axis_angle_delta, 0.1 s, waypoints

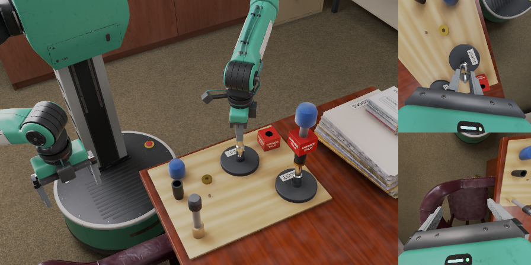R 651 -225 247, 0 0 -100, 0 100 0, 110. L 614 265 131, 0 0 -100, -77 64 0, 23. Camera 1372 -248 1036, -64 32 -70, 50 86 -6

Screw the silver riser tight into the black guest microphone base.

right position: 0.0 -0.1 0.0; rotation: -0.54 0.84 -0.02 0.3
left position: 0.0 0.0 -0.8; gripper: 0.0
